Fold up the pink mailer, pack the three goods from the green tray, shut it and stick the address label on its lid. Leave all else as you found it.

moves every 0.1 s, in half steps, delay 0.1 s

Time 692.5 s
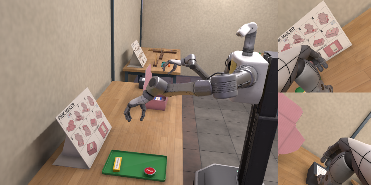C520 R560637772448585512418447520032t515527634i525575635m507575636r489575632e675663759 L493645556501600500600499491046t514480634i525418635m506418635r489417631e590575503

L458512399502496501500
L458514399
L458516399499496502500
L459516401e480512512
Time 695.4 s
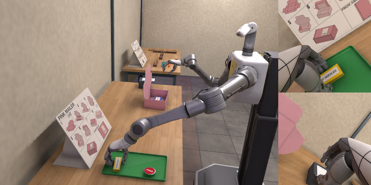C520 R560636772448585512418447520032t515527634i525575635m507575636r489575632e675663759 L474679511500600500600500495038t514477634i525423635m506423635r489422631e580594510

Lt500497500i500505500m500505500r500504500
Lt500497500i500505500m500505500r500504500
Lt501497500i500505500m500505500r500504500
Lt499500500i500501500m500501500r500505500
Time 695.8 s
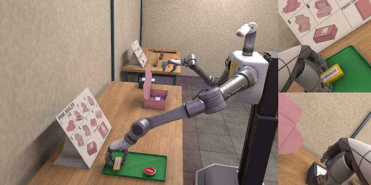C520 R560637772448585512418447520032t515527634i525575635m507575636r489575632e675663759 L474680511500600500600500495030t514475634i525429636m506428636r489426631e580594510

L502490501t500495499i499502499m500501499r500507500
L502480501t501490498i499504499m500502499
L504450501t501487497i499505498r500501500
L505422504t501488498m500502499r500501500e509456489
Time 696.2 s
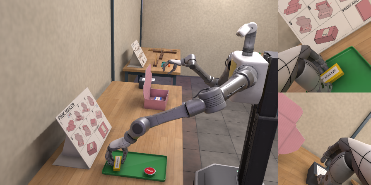C520 R560637772448585512418447520032t515527634i525575635m507575636r489575632e675663759 L474675511500600500600500495028t515474634i524430635m506429635r489431632e581592509

L508400512t501488498i500507499m500504499r500502499e516446487
L511396524500502500500t501489498i500507499e517444488
L522410546t501489498e521450486
L532426569500502500500t501488498m500503499e525460484
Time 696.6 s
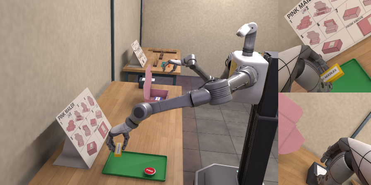C520 R560637772448585512418447520032t515527634i525575635m507575636r489575632e675663759 L476655516500600500600500494027t515473634i525430636m506430636r489430631e586580506

L539446588500504500500t501488497
L543460596t501488497
L545470598501504498500t501488497
L545476600t501489498
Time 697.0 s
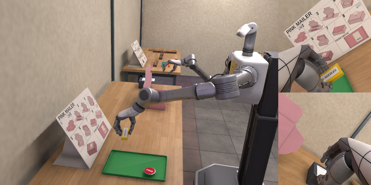C520 R560636772448585512418447520032t515527634i525575635m507575636r489575632e675663759 L484646535499600499600501492027t515473634i525430636m507430636r489430631e591574503

L544480602t501489498
L544484602501504498500t501488498
L545486600t501488497i499506498e488496508
L546488602501504498500t501488497e483498512
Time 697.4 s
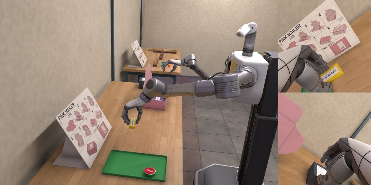C520 R560637772448585512418447520032t515527634i525575635m507575636r489575632e675663759 L492643554500600500600500490027t515474634i525430636m507430636r489430631e591574503

L545490600t501488497e477502515
L545492600500504500500t500488498
L544492602t500488498
L542490601501502498500t500488498
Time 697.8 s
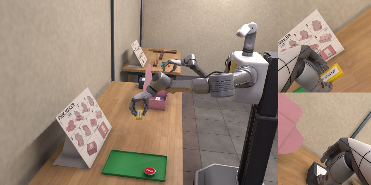C520 R560637772448585512418447520032t515527634i525575635m507575636r489575632e675663759 L501641575499600499599501488027t515474634i525430635m507430636r489430631e587574506

L542492601501504498500t500488497
L543494599t500488497
L542494601t500488497e447512550
L541494602500504500500t500488498e444508560
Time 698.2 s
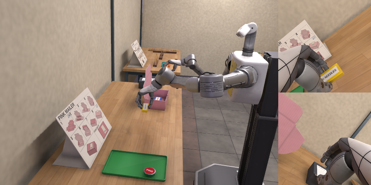C520 R560637772448585512418447520032t515527634i525575635m507575636r489575632e675663759 L510640597500600500599500487027t515473634i525430635m507430636r489430631e578577513

L538494603t500488498
L539498601501504498500t500488498
L538498603t500488497
L536500601500504500500t500488497e446514583
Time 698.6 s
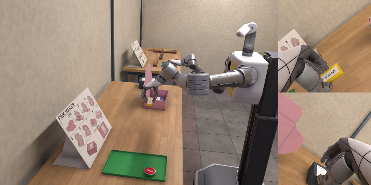C520 R560637772448585512418447520032t515527634i525575635m507575636r489575632e675663759 L518639619500600500599500484027t515474634i525430635m507430636r489430631e567580525

L535502603t500488497e448514589
L532504603500502500500t500488497e453512596
Re494500501 L531506602500502500500t500488497
L530506604500504500500t500488497
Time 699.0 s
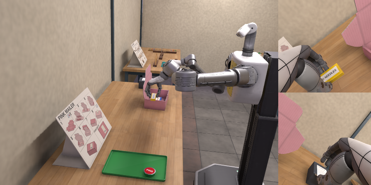C520 R560637772448585512418447520032t515527634i525575635m507575636r489575632e675664759 L525640641500600500599500483027t515473634i525430635m507430636r489430631e556583544

L530504604t500488498
L528508602503504500500t500488498
L525504603t500488498
L524504604502502501500t500488497e487508608
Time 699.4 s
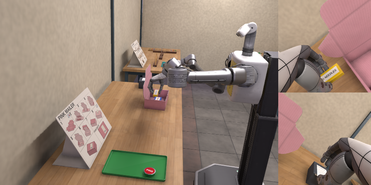C520 R560637773448585512418447520032t515527634i525575635m507575636r489575632e675663759 L530642664500600500598500480027t515474634i525430635m507430636r489430631e549586566

L524504604500502500500t500488497
L521502604500504500500t500488497
L520500603502504501500t500488497
L517500603t500488497e515504602
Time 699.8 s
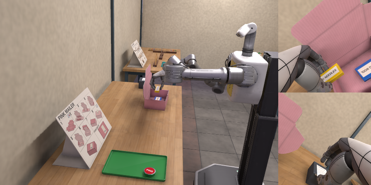C520 R560637773448585512418447520032t515527634i525575635m507575636r489575632e674664759 L535643690501600499598499478027t515473634i525430635m507430636r489430631e549588595

L517502603502502501500t500488497i500505499e521500604
L517506603t500488497e528504602
L515516597t500488498e532516598
L512526584t500489497i499506498e533522586
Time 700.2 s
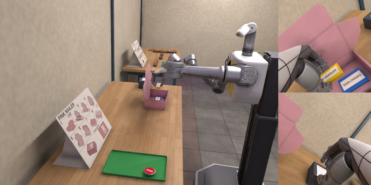C520 R560637773448585512418447520032t515527634i525575635m507575636r489575632e675663759 L538645712501600499597499477027t515473634i525430636m507430636r489430631e554589617

L508540550t500489497e524530556
L503544518t500488497e512528523
L498530499t500488498
L499510494t500488498
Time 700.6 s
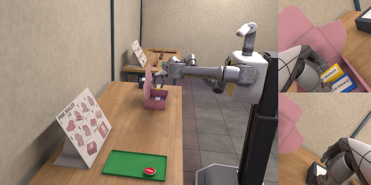C520 R560637773448585512418447520032t515527634i525575635m507575636r489575632e674663759 L539653719500600499597499477027t515473634i525430635m507430635r489430631e558593624

Lt500488498
Lt500488497
Lt500488497
Lt500488497
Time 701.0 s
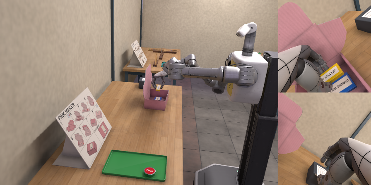C520 R560637773448585512418447520032t515527634i525575635m507575636r489575632e675663759 L539654719500600500597500477027t515473634i525430635m507430636r489430631e558594623

L501498496t499488497
L499498494t499488497
L499498494t499488497
Lt499488498
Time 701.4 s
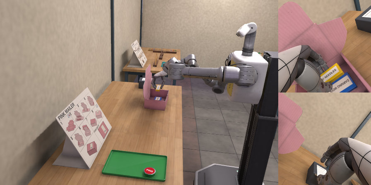C520 R560637773448585512418447520032t515527634i525575635m507575636r489575632e674663759 L539654719500600500597500477027t515473634i525430635m507430636r489430631e558594623

Lt499488498
Lt499488497i500505499
L503508497t499488497
L503534497t499488497
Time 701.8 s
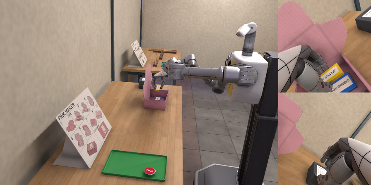C520 R560637773448585512418447520032t515527634i525575635m507575636r489575632e675663759 L539654719500600500597500477027t515473634i525430635m507430636r489430631e557594623

L501560496t499489497r500503499
L500572497t499489498
L503572497t499489498
L503560497t499488498e511534506
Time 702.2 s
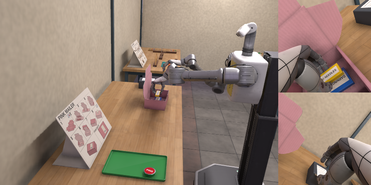C520 R560637773448585512418447520032t515527634i525575635m507575636r489575632e674663759 L539667718500600500597500477028t515473634i525430635m507430636r489430631e559601623

L503544497t499488497e508520506
L501524496t499488497e505514504
L503510497t499492498i500504499m500502499r500502499
Lt500498500i500501500m500501500r500501500
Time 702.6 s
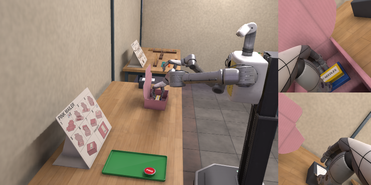C520 R560637773448585512418447520032t515527634i525575635m507575636r489575632e674663759 L539676718500600500597500477028t515473634i525430635m507430635r489431631e560607624

L501498498t500501500i500499500m500499500r500499500
hold
Lt500501500i500499500m500499500r500499500
Li500499500m500498500r500498500
Lt499503500i500496500m500496500r500496500
Lt499506500i500492500m500491500r500490500
Lt499505500i500492500
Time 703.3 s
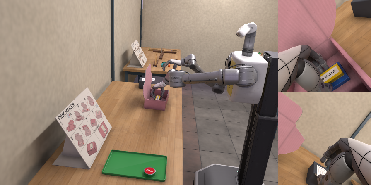C520 R560637773448585512418447520032t515527634i525575635m507575636r489575632e674663759 L539676718500600500597500477033t514476634i525427636m507427636r489427631e560607624

Lt500502500
Lt500499500
hold
hold
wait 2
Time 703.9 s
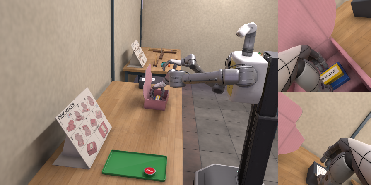C520 R560637773448585512418447520032t515527634i525575635m507575636r489575632e674663759 L539676718500600500597500477044t514479634i525419636m507419636r489419631e560607624

Li499500500
L501492498
L503472497
L503448497
L501418498
L500400497e490442497
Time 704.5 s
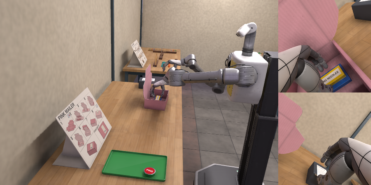C520 R560637773448585512418447520032t515527634i525575635m507575636r489575632e674663759 L539670718500600500597500477044t514479634i524419636m507419636r489419631e559604623

L501398498e492434501
L502406491t500502500i500498500m500498500r500498500
L500422474t499505500i500495500m500495500r500494500
L495440449t499508500i500492500m500492500r500491500
